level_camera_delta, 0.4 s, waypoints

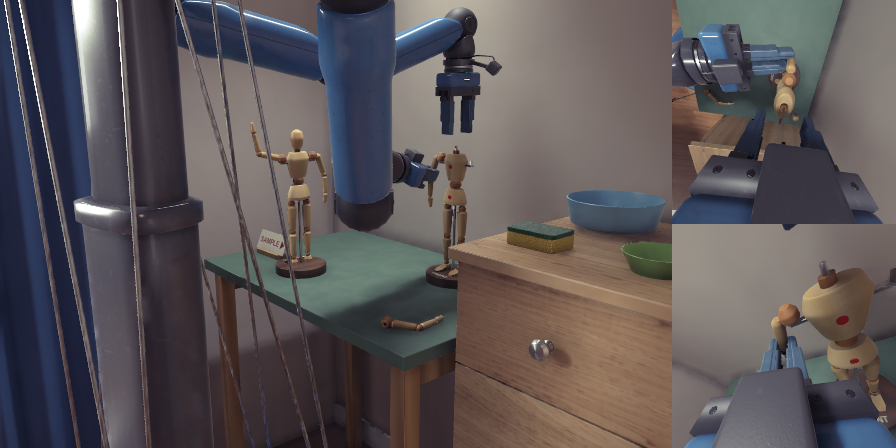R 221 222 1465, 65 21 73, 65 35 -67, 12. L 273 112 1411, 0 100 1, 81 -1 59, 51. Base. Camera 474, 0 23 97, 100 2 0

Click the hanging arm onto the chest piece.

R499513500500500501488 L500500500 B500500500
